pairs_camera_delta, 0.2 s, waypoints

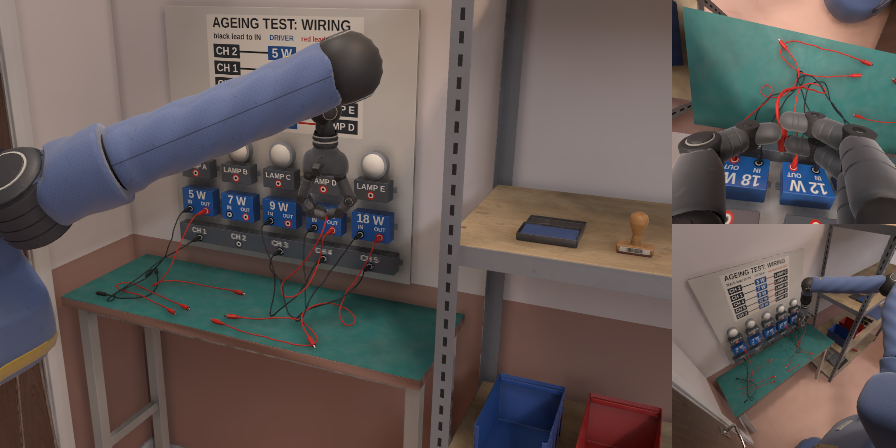R -25 -17 1733, 0 93 36, -95 -11 29, 0, tips 0 -14 159, 15 5 160, -15 12 161. Base. Camera 817, 0 -95 -32

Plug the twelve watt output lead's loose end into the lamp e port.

position x=+46 y=-15 z=-6 rotation rx=+0.0 ry=+8.7 rz=+2.1 thumb thumb_x=+0 thumb_y=+12 thumb_z=-7 index index_x=+0 index_y=-9 index_z=-5 middle middle_x=+0 middle_y=-10 middle_z=-6 | base forward=+0 left=+0 turn_left=+0.0
